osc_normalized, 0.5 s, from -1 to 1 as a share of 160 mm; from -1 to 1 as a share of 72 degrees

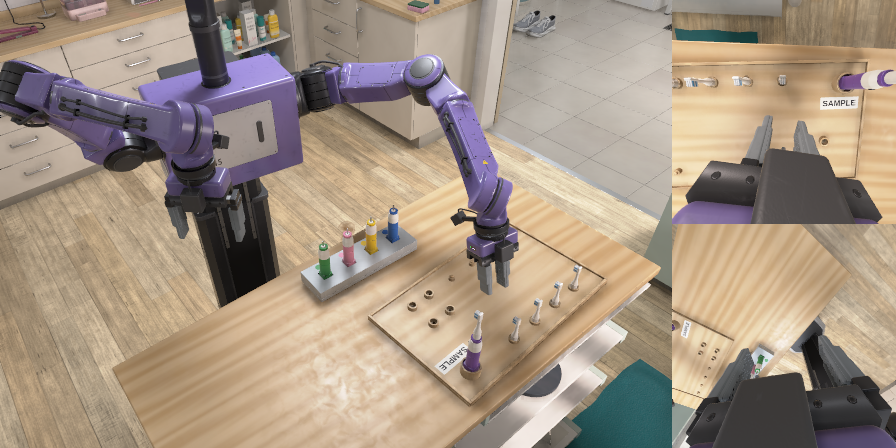R 475 -159 366, 0 0 -100, -57 -82 0, 94. L 663 357 127, 26 0 -96, 1 -100 0, 33. Base. Camera 1244 -270 1004, -69 32 -65, 46 89 -5

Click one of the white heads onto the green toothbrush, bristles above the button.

[0.000, 0.000, 0.000, 0.000, 0.000, 0.000, -1.00, 0.303, 0.058, -0.099, 0.013, -0.090, 0.101, 0.30, 0.000, 0.000, 0.000]
